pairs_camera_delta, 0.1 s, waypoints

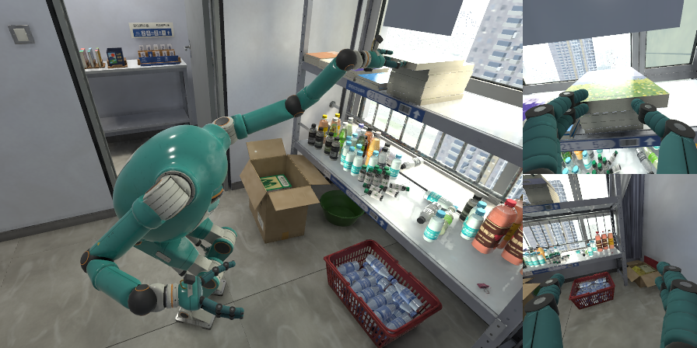R -76 313 784, 97 -4 23, 21 61 -77, 126, tips 0 -75 146, 12 74 147, -12 74 147. L 513 -440 1090, 91 -16 38, 39 63 -67, 60, tips 0 39 146, 12 -38 147, -12 -38 147. Base. Camera 1459, 2 -84 -54

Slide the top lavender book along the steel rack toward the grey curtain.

R: position x=+1 y=+0 z=+0 rotation rx=+0.0 ry=+0.0 rz=+0.1 | L: position x=+45 y=-10 z=+17 rotation rx=+1.8 ry=+0.0 rz=+0.7 grip=+1 thumb thumb_x=+0 thumb_y=+0 thumb_z=+0 index index_x=+0 index_y=-1 index_z=+0 middle middle_x=+0 middle_y=-1 middle_z=+0 | base forward=+0 left=+0 turn_left=+0.0
